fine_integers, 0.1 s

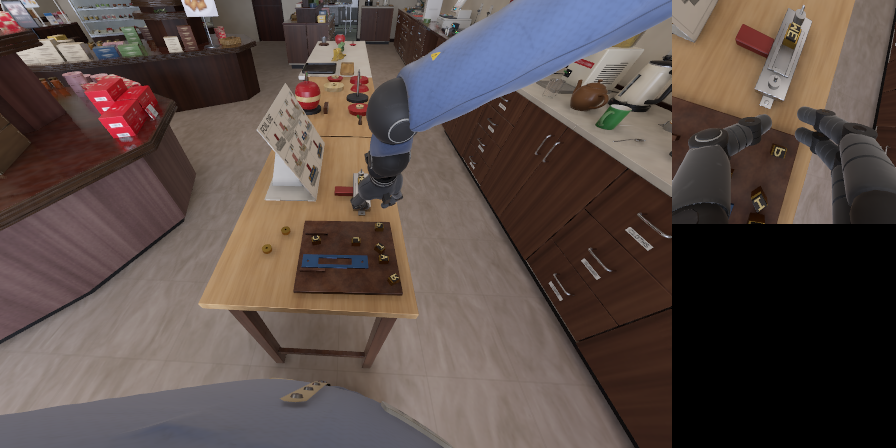R 653 52 910, 48 7 -88, 49 -85 19, 32, tips 0 -28 176, 15 26 178, -15 26 178. Camera 132 20 1369, 65 19 -74, 28 -96 0
65315,5195,91047,28631,8313,7621,3158,0,-2771,17649,1517,2644,17779,-1517,2630,17769

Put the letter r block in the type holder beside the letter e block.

59140,2137,91084,29372,7784,5235,3097,0,-2777,17644,1517,2667,17782,-1517,2606,17748
